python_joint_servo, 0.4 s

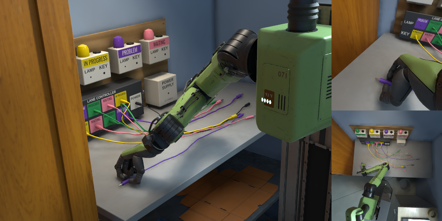R joints -32 53 136 -86 122, 341 -375 820, 39 9 -92, 22 -97 0, 10, tips 18 29 106, 18 65 108, 6 43 74, -10 41 66. Torso joints 660. Base. Camera 813 590 1455, -51 -78 -36, -82 56 -6
arm.servo_j([-0.566, 0.933, 2.382, -1.506, 2.132])
arm.gripper.move(0.010)
arm.move_thumb(0.018, 0.029, 0.106)
arm.move_index(0.018, 0.065, 0.108)
arm.move_middle(0.006, 0.043, 0.074)
arm.move_ring(-0.010, 0.041, 0.066)
torso.move(0.660)
base.move(0.000, 0.000, 0.000)

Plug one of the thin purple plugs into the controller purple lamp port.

arm.servo_j([-0.544, 0.901, 2.370, -1.524, 2.082])
arm.move_ring(-0.010, 0.040, 0.065)
